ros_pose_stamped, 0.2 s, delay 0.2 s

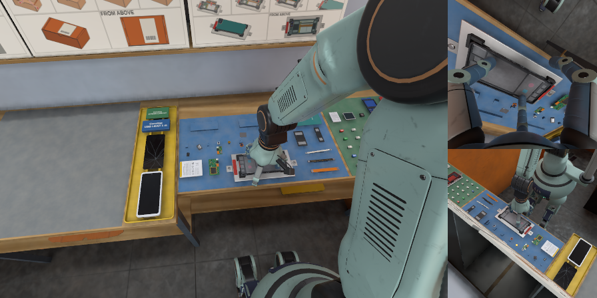R 345 47 862, -1 0 -100, -2 100 0, 98, tips 0 -57 146, 50 28 147, -49 28 147. Base. Camera 42 203 1488, 53 -6 -85, -10 -99 0
pose: {position: {x: 0.3454, y: 0.0474, z: 0.8619}, orientation: {x: 0.008, y: -1.000, z: 0.000, w: 0.005}}
gripper: {position: 0.0980}
thumb: {thumb_x: 0.0000, thumb_y: -0.0569, thumb_z: 0.1465}
index: {index_x: 0.0500, index_y: 0.0284, index_z: 0.1466}
middle: {middle_x: -0.0492, middle_y: 0.0280, middle_z: 0.1468}
base: {forward: 0.0000, left: 0.0000, turn_left: 0.000}

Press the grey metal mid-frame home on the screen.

pose: {position: {x: 0.3450, y: 0.0464, z: 0.8459}, orientation: {x: 0.008, y: -1.000, z: 0.000, w: 0.005}}
gripper: {position: 0.0981}
thumb: {thumb_x: 0.0000, thumb_y: -0.0579, thumb_z: 0.1464}
index: {index_x: 0.0498, index_y: 0.0282, index_z: 0.1467}
middle: {middle_x: -0.0494, middle_y: 0.0282, middle_z: 0.1467}
